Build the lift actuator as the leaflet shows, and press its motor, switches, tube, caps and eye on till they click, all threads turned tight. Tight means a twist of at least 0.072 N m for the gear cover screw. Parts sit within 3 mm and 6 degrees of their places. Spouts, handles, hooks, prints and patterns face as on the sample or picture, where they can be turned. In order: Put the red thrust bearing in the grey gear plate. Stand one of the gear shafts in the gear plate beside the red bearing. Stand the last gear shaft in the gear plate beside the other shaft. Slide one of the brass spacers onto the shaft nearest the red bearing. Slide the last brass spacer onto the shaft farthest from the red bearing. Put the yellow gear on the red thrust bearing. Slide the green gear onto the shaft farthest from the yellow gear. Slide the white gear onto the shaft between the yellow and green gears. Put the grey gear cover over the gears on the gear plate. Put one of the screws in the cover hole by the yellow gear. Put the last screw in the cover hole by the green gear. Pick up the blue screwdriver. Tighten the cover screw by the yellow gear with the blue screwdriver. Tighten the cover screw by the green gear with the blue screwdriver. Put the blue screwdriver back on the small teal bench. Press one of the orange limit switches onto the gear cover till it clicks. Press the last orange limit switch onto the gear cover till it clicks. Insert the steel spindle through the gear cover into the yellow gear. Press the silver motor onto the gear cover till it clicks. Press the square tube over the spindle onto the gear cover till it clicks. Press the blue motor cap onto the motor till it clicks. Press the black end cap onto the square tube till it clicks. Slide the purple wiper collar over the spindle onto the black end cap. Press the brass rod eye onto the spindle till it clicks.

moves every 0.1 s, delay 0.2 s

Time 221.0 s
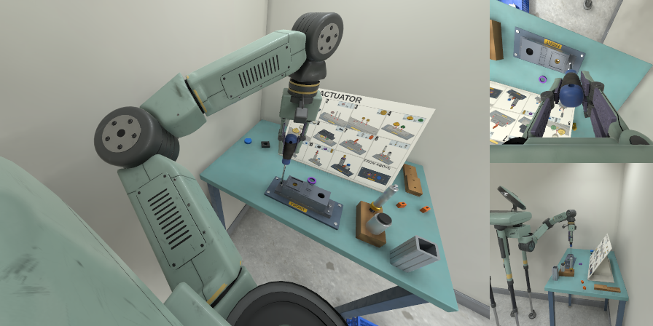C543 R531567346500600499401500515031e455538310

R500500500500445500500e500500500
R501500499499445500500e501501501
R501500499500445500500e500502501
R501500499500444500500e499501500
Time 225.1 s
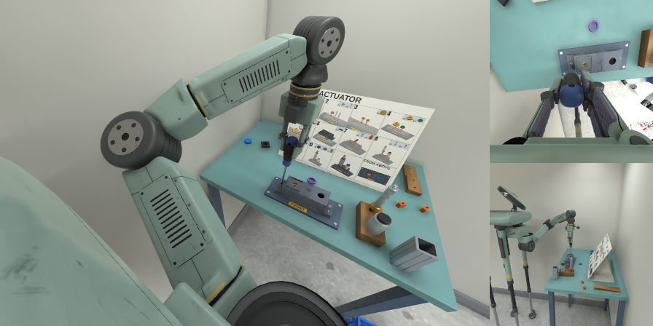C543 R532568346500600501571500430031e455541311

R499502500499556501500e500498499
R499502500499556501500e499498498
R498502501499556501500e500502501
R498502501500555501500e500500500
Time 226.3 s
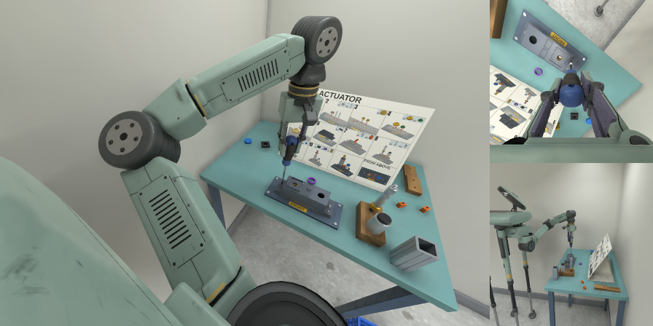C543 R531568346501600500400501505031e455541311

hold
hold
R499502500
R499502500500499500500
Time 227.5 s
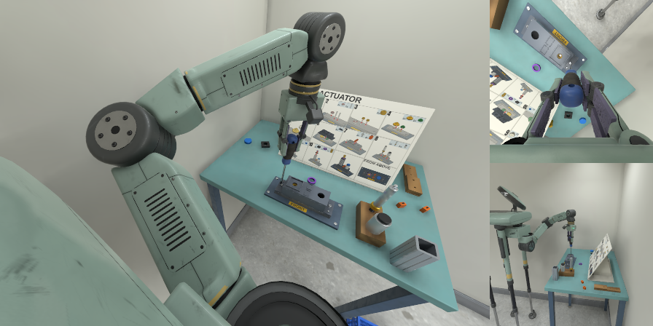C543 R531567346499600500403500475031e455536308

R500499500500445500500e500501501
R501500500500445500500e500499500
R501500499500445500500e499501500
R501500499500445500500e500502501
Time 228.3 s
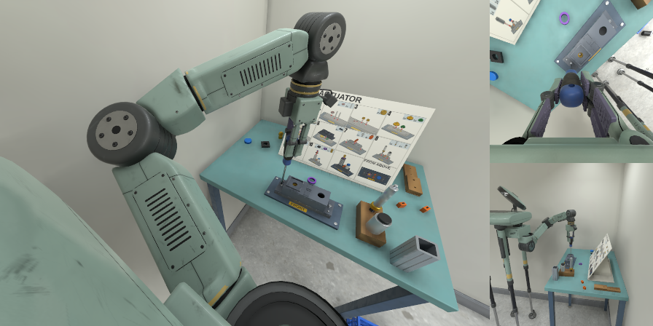C543 R532567346500600500527500404031e455536308

R501500501500444500500e501499500
R501500501500444500500e501501501
R500500501500444501500e500500500
R500499500500444500500e501500501
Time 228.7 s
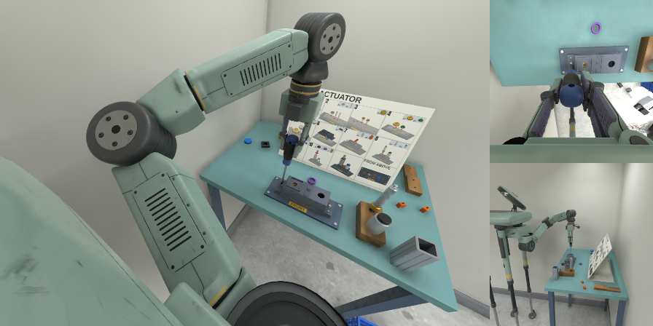C543 R532567346500600500588500452031e455536308

R500499500500444500500e500499500
R500500501501445500500e500500500
R500500501500443501500e501501501
R500500501500444500500e501500500
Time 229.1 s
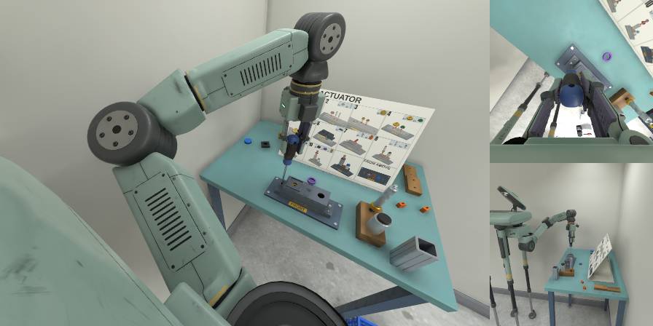C543 R532567346500600500596500529031e455536308

R500500500500445500500e500501501
R499500500500448500500e500498499
R499501500500466500500
R499503500500486500500
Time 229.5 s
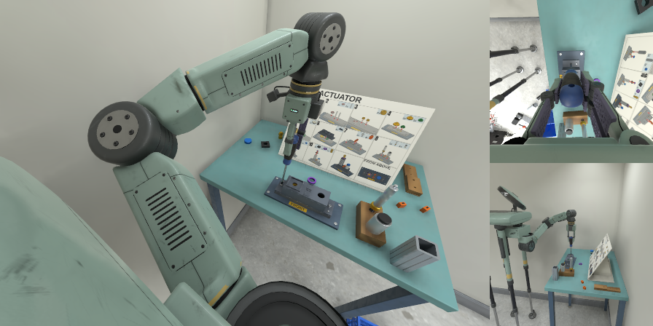C543 R532567347500600500547500588031e456536309

R500502500
hold
hold
R500502500500505500500
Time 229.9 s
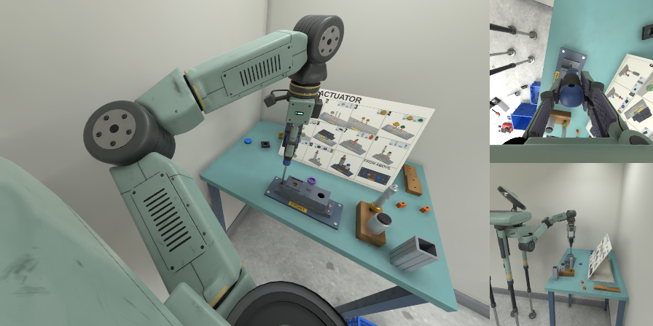C543 R532568347500600500527500596031e455535308

R501504500500512500500
R501503500500527500500
R501503500500540500500
R500503500500547500500e500510506
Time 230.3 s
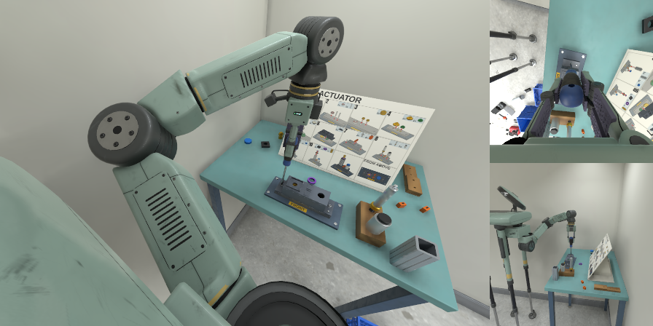C543 R532568347500600500539500592031e455536309

R500503500500550500500e500507504
R500503500500549500500e499502500
R500503500500549500500e500504502
R500503500500549500500e499501500
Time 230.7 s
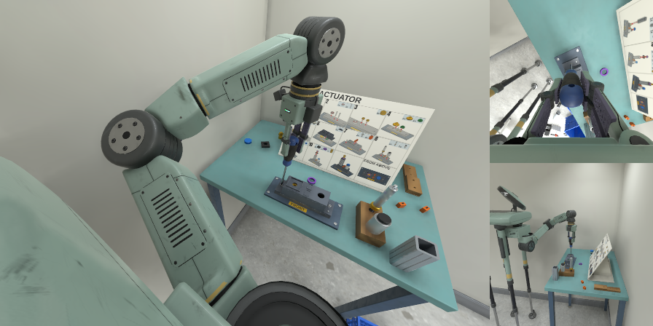C543 R532568347500600500587500549031e456540312

R500503500500548500500e499498498
R500503500499549500500e499500499
R499503500500549500500e499502500
R499503500500549501500e499503501
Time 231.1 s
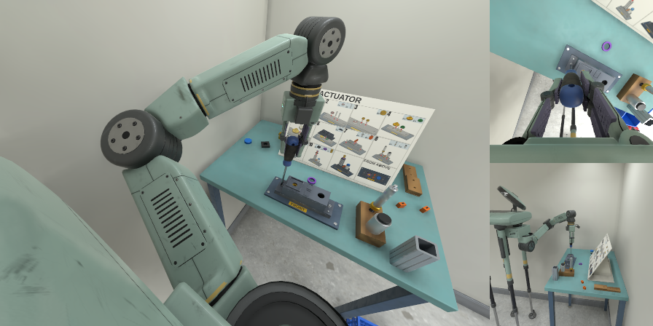C543 R532568346500600500598500482031e456540311

R499503500500549501500e499502500
R499503500499549501500e500501501
R499503500499549501500e499497498
R499503500500550501500e499503501
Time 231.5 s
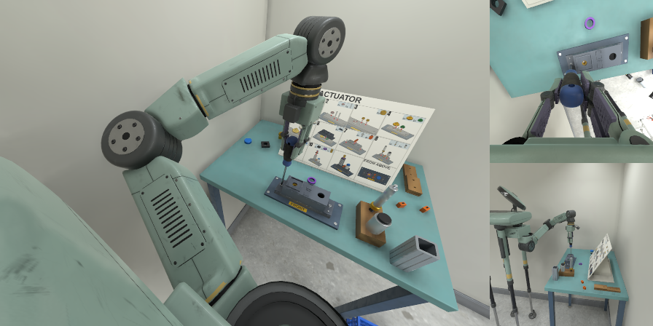C543 R532568346500600500564500423031e455541312

R500500500500488500500e500502501
hold
hold
hold
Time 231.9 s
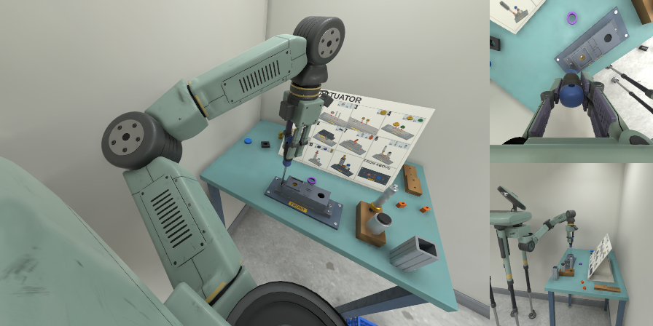C543 R532568346500600500546500411031e455541311

hold
R499501501500506500500
R499502501500513500500e499499499
R499502500500517500500e499493495
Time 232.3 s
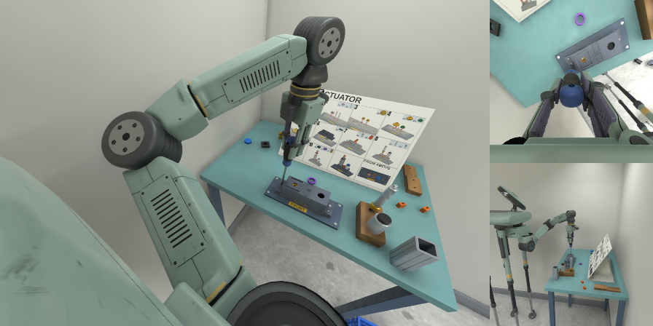C543 R532568346500600500550500414031e455541311

R499502500500516501500
R500502500500511501500
hold
hold
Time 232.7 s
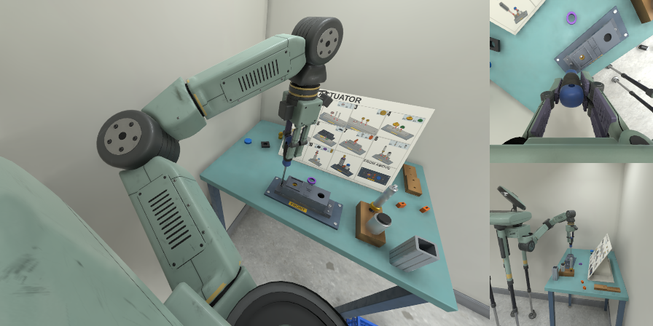C543 R532568346501600500531500405031e455540311

R496494495500495501500
R492487488500487501500
R489484476500472501500e490488483
R492487468500459500500e488497487
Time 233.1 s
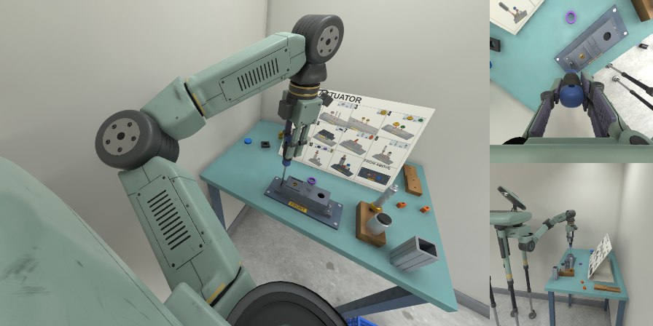C543 R531567345500600500535500406031e454540310

R508493467499453500500e498498497
R525497469499452500500e511494507
R537500472499452500500e522490513
R539500474500454500500e524490514
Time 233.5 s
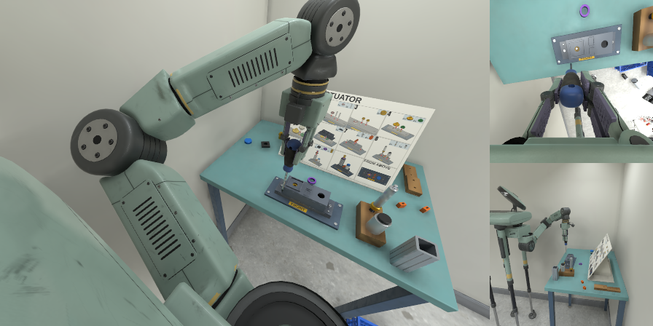C543 R531562333500600500580500440031e451537305

R539500476500455500500e528490515
R540500478500455500500e529485511
R541500480500454499500e532488513
R540500484500454499500e535498519
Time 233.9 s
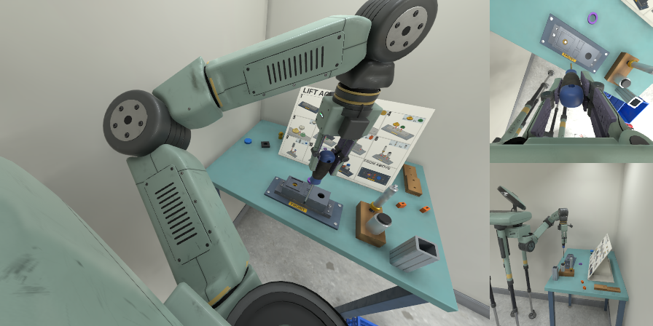C543 R547563322499600500600501502031e461532311

R534501500500455499500e531501517
R526503517500459499500e525505515
R518506523500472499500e517507512
R510509518500488500500e509507508
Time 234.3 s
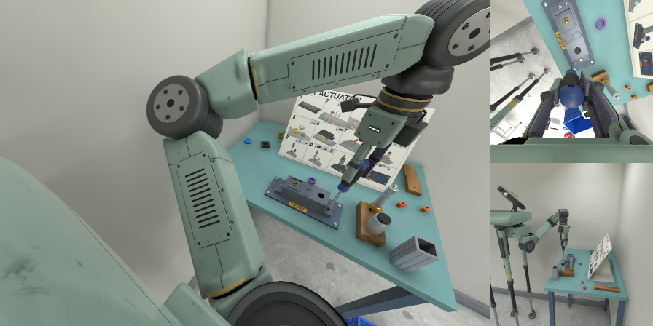C543 R562563319499600500578500562031e475529317

R505506510500496500500
R501502504
R500500501
hold
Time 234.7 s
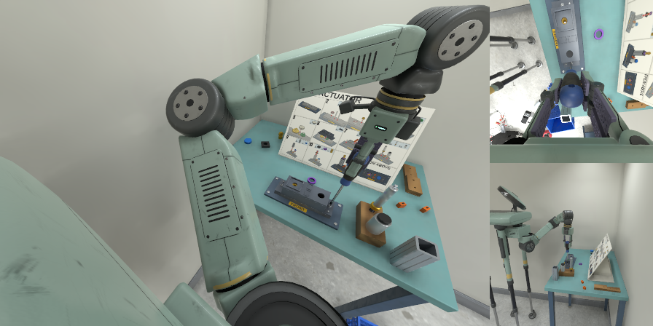C543 R567565325500600499566501575031e480531320

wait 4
R500501499
R500503499501501500500
R500504499
R499503500500500500500
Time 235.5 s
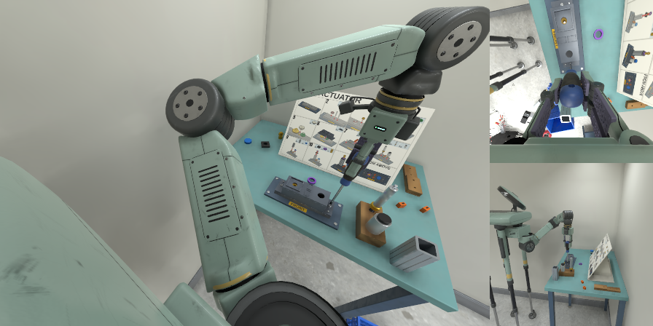C543 R567566325500600500566500575031e480532320

R499503500
R500503500
hold
hold
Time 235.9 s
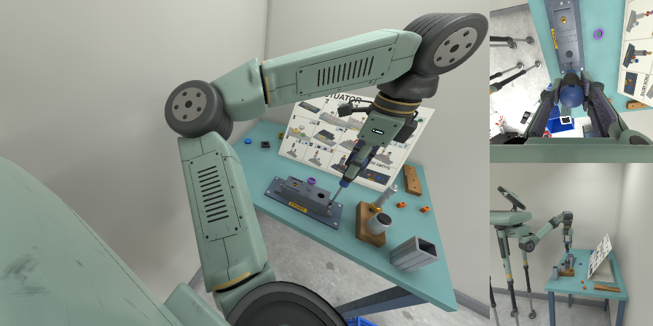C543 R566567324501600500566500575031e480532321

R500502500500505501500
R501502500500513501500
R501502500500529500500
R500502500500545500500
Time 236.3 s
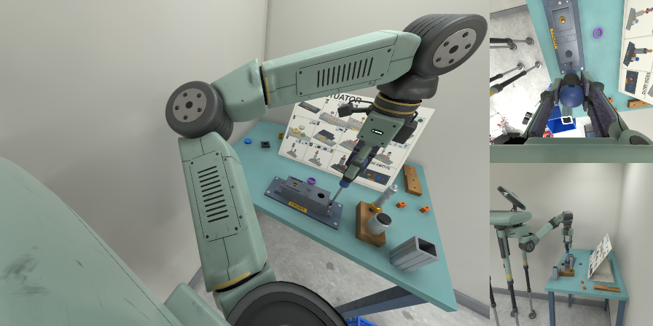C543 R567567324500600500570500572031e480533321

R500502499500554500500e506520512
R500502499500556500500e505515509
R500502499500557500500e502505503
R500502500500556500500e499499499
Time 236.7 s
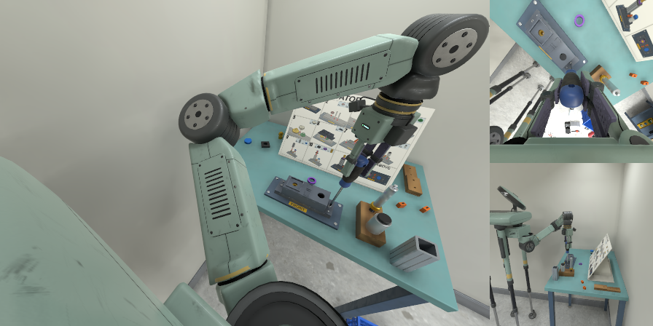C543 R567567324500600500599500516031e482539325

R500502500500557500500e500502501
R500502500500556500500e500502501
R500501499500556500500e499498499
R499501499500556500500e499501500
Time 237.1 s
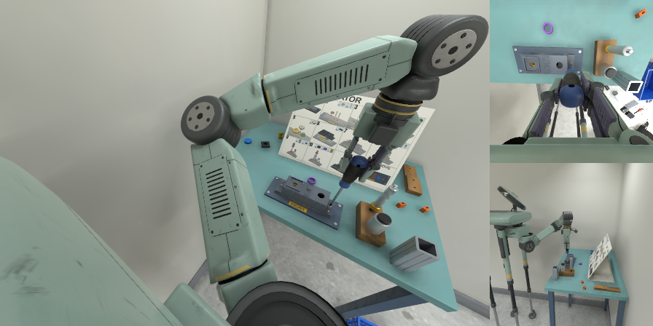C543 R567568324500600500580500441031e483541326

R499501500500557500500e499501500
R500501501500556500500e499499499
R500501501500556500500e499499499
R500501500500555500500e499500500
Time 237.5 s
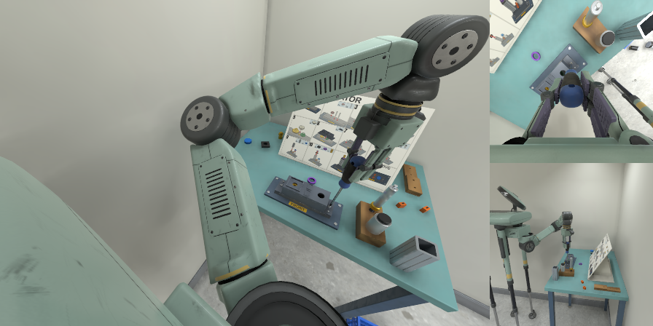C543 R566568324500600500512500401031e483540326

R500501500500556500500e499501500
R500501500500556500500e499501500
R500501501499555500500e499501500
R500501501499556500500e499501501
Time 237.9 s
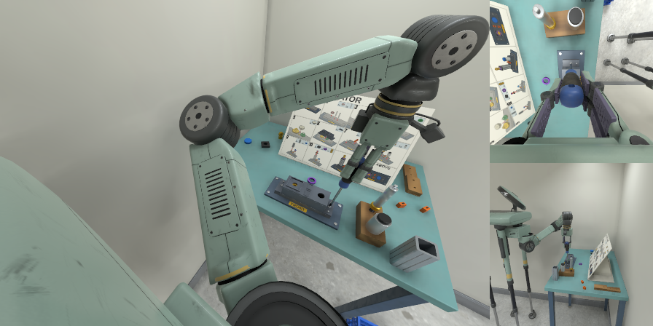C543 R566567324500600501438500422031e482540326

R500501501500556500500e500502501
R500501500500556500500e500502501
R500501501500555500500e500501500
R500501501499555500500e500500500
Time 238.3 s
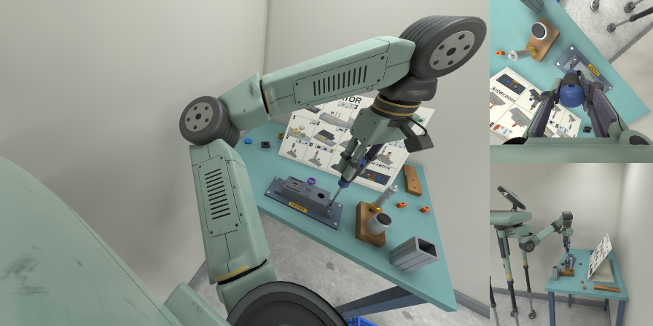C543 R566568324500600501400500491031e482540326

R501501501500555500500e501500500
R501501500500553501500e503502502
R501501500500533501500e501501501
R500501500500514500500
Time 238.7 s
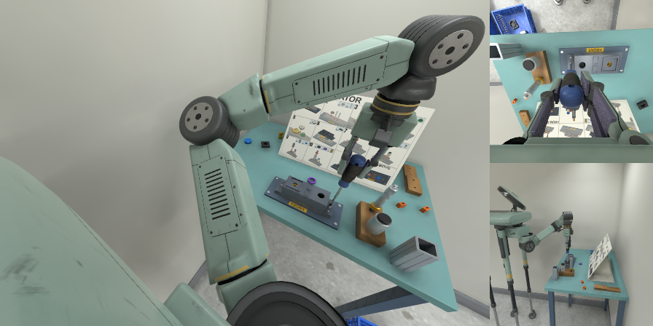C543 R566568325500600500423500564031e482541326

hold
hold
R500499500499494500500
R500496500499485500500
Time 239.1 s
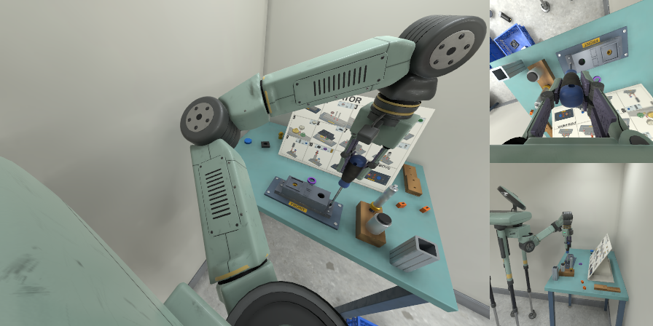C543 R566568324500600501438500579031e482541326

R499495500500469500500
R499497499500454500500e492475484
R500499499500446500500
R500499499500446500500e496486490
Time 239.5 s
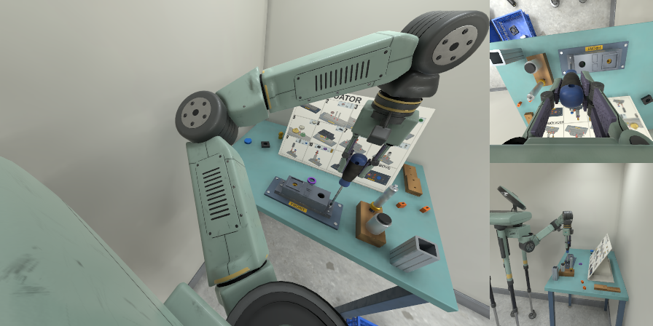C543 R566567324500600500417500555031e481538324

R500499500500444500500e499499499
R500500500500446500500e501504503
R500500499500444500500e500501501
R500500499500445500500e500500500
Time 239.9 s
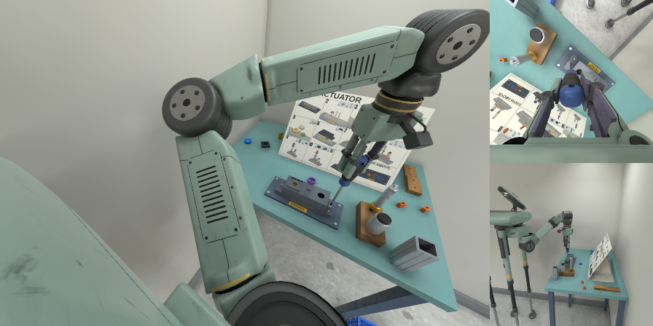C543 R566566324500600500402500480031e479531320

R500500499500445500500e500502501
R501500500500445500500e501503502
R501500500500445500500e500497498
R501499500500444500500e499497498
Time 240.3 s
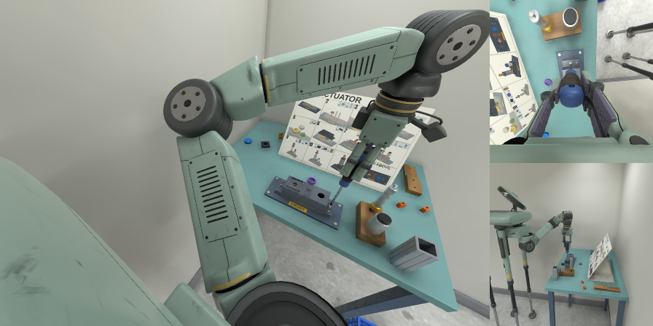C543 R566566324500600500445500416031e480531320

R500499500500445500500e500500500
R501500500500445500500e500500501
R501500500500445500500e500499500
R501500500500445500500e501501501
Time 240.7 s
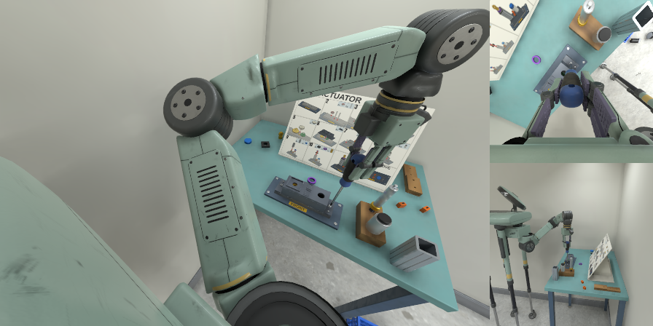C543 R566566324500600500522500402031e480531320

R500500500500445500500e501504502
R500500501500445500500e501502501
R500500501500444500500e500499500
R500500501500444500500e500498499
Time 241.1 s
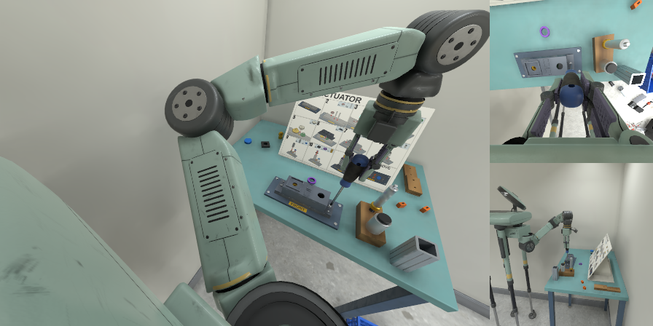C543 R567566324500600500585500447031e480531320

R500500500500445500500e500498499
R500500500500445500500e500499499
R500499500500445500500e501501501
R500500501500447500500e500496497
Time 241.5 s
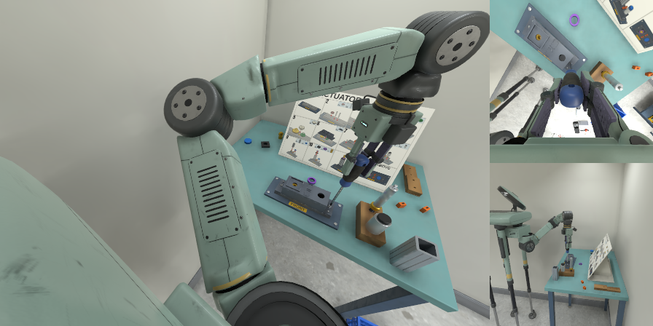C543 R567567324500600500597500524031e480531320

R500502501500467500500
R500503500
R500502500500498500500
hold
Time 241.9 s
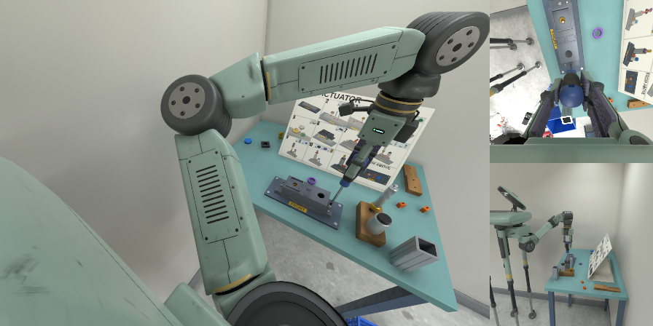C543 R567567324500600500567500574031e480530319

hold
hold
R500501500501505500500
R500503500501512500500
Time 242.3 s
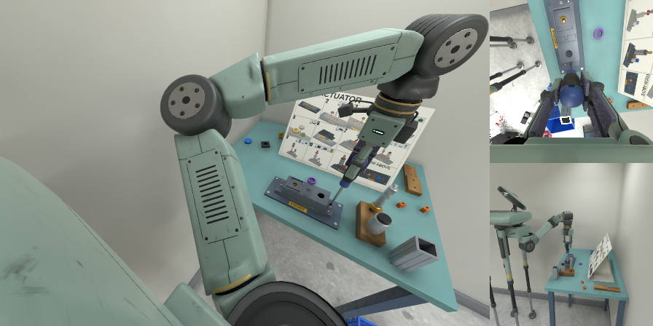C543 R567567324500600500567500575031e479530319

R500503500501529500500
R501502500500545500500e508524517
R501502500500554501500
R500502499500556500500e507521513
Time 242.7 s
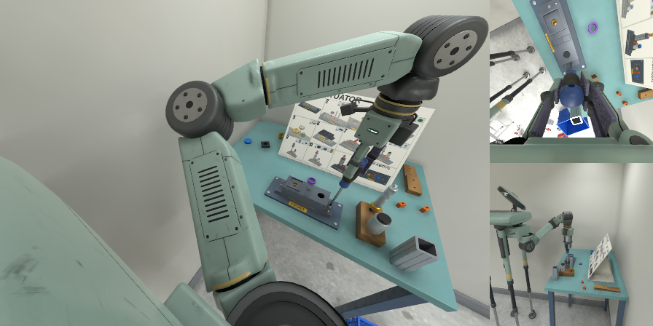C543 R567568324500600500585500553031e480532321

R499502499500557500500e501511505
R499502499500557500500e499503501
R500502500500556500500e499501500
R500502500500555500500e499501500
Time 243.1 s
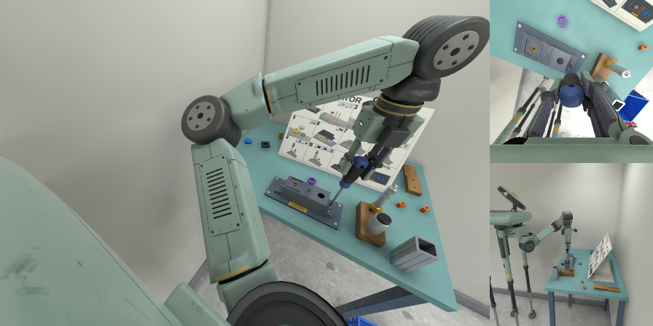C543 R567568324500600501597500476031e483540326

R500502500500556500500e499501500
R499502500500556500500e499501500
R499502500500556500500e499501500
R499502500500557500500e499501500
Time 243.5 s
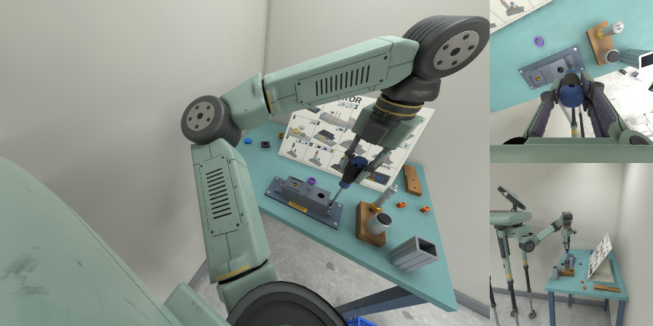C543 R567568324500600501551501414031e483540326

R500502501500555501500e499501500
R500502501500556501500e500500500
R499502501500557500500e499500500
R499502501500556500500e497498498
